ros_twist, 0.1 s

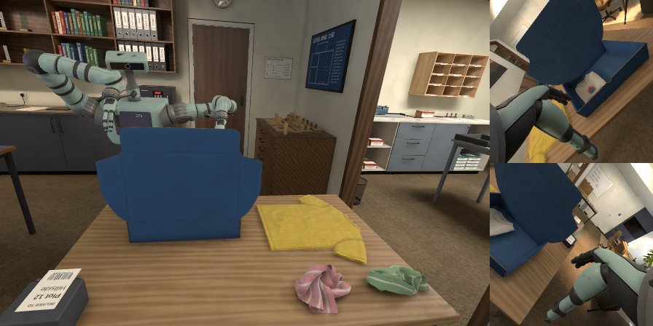R 403 10 347, 0 1 -100, 100 0 0, 81, tips 13 -10 103, 18 89 104, 3 90 105. L 305 438 255, 0 0 -100, -100 0 0, 81, tips 13 10 103, 18 -89 104, 3 -90 105. Base. Camera 1407 401 566, -93 14 -35, 13 99 5

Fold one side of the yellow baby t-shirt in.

right_twist: {linear: {x: 0.003, y: 0.018, z: -0.001}, angular: {x: 0.00, y: 0.00, z: 0.00}}
right_gripper: {position: 0.081}
right_thumb: {thumb_x: 0.000, thumb_y: 0.000, thumb_z: 0.000}
right_index: {index_x: 0.000, index_y: 0.000, index_z: 0.000}
right_middle: {middle_x: 0.000, middle_y: 0.000, middle_z: 0.000}
left_twist: {linear: {x: 0.005, y: 0.018, z: -0.009}, angular: {x: 0.00, y: 0.00, z: 0.00}}
left_gripper: {position: 0.081}
left_thumb: {thumb_x: 0.000, thumb_y: 0.000, thumb_z: 0.000}
left_index: {index_x: 0.000, index_y: 0.000, index_z: 0.000}
left_middle: {middle_x: 0.000, middle_y: 0.000, middle_z: 0.000}
cmd_vel: {linear: {x: 0.023, y: 0.192}, angular: {z: -0.01}}
